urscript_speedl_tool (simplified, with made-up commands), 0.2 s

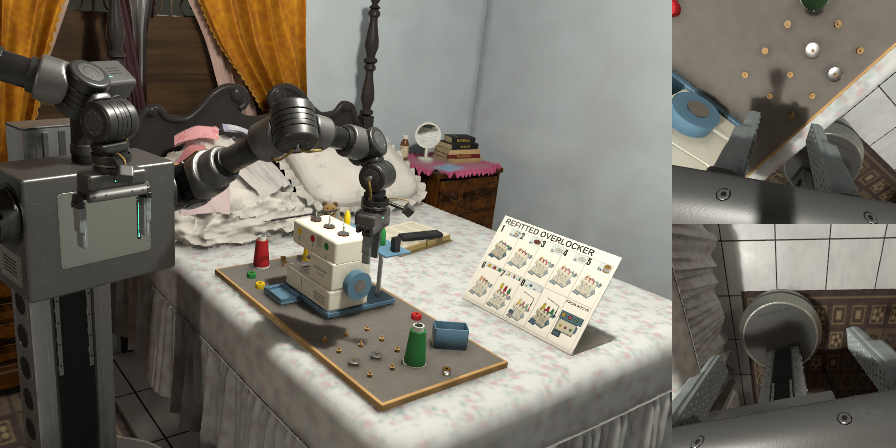R -379 410 1137, 0 100 0, -69 0 -72, 110. L 126 577 1560, 0 100 0, -43 0 -90, 44. Base. Camera 1529, 2 30 95, 100 -7 0

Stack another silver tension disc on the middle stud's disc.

right: speedl(in_tool([0.000, 0.000, 0.000, 0.00, 0.00, 0.00]), a=5)
right: rq_move(0)
left: speedl(in_tool([0.144, 0.118, 0.131, 0.00, 0.00, 0.00]), a=5)
left: rq_move(154)
set_base([0.000, 0.000, 0.00])
